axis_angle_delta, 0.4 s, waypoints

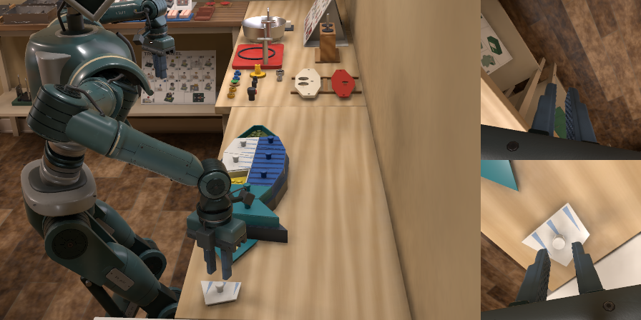R 160 -555 64, 0 0 -100, 56 -83 0, 27. L 306 323 181, 0 1 -100, -36 93 1, 12. Base. Camera -176 -1565 847, 32 83 -45, 92 -38 -4

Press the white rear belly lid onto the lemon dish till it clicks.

right position: -0.1 0.3 -4.0; rotation: 0.69 0.70 -0.19 0.1
left position: 0.0 0.0 0.0
base: 0.0 0.0 0.0
